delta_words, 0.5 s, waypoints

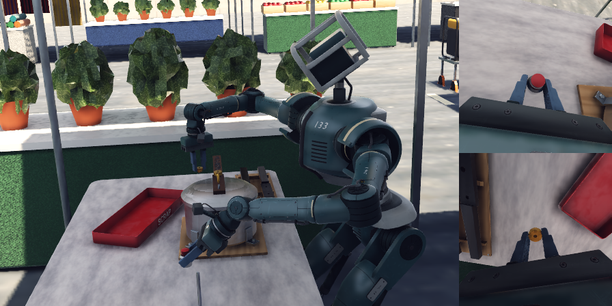R -146 683 2046, 2 100 0, -89 2 -46, 24. L -151 713 1386, -74 67 7, 9 0 100, 31. Base. Camera 793, -1 30 96, 100 5 0

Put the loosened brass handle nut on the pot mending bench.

R right 2 down 88 away 2 cw 11 close 24 L right 0 tipaway 0 close 31
